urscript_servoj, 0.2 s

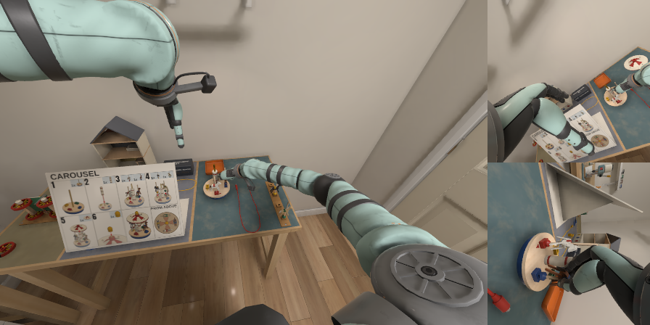R joints 55 43 -62 63 100 -23 -71, 655 -195 91, 63 -8 -77, 25 96 10, 6, tips 12 30 104, 17 48 105, 3 48 106. L joints 126 37 -86 91 119 -96 110, 474 -36 462, 0 0 -100, -100 0 0, 81, tips 13 10 103, 18 -89 104, 3 -90 105. Torso joints 330. Base. Camera 99 -37 652, 71 -32 -63, -40 -91 2
servoj([0.9600, 0.7471, -1.0739, 1.1027, 1.7492, -0.4046, -1.2335]) # right
rq_move(237) # right
set_thumb([0.012, 0.030, 0.104]) # right
set_index([0.017, 0.048, 0.105]) # right
set_middle([0.003, 0.048, 0.106]) # right
servoj([2.2043, 0.6477, -1.5046, 1.5817, 2.0694, -1.6705, 1.9250]) # left
rq_move(0) # left
set_thumb([0.013, 0.010, 0.103]) # left
set_index([0.018, -0.089, 0.104]) # left
set_middle([0.003, -0.090, 0.105]) # left
set_torso([0.330])
set_base([0.000, 0.000, 0.0000])

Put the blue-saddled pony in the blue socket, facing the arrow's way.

servoj([0.9495, 0.7355, -1.0628, 1.0876, 1.7599, -0.4049, -1.2610]) # right
rq_move(255) # right
set_thumb([0.012, 0.034, 0.103]) # right
set_index([0.017, 0.047, 0.105]) # right
set_middle([0.003, 0.046, 0.105]) # right
set_base([0.000, 0.000, -0.0001])
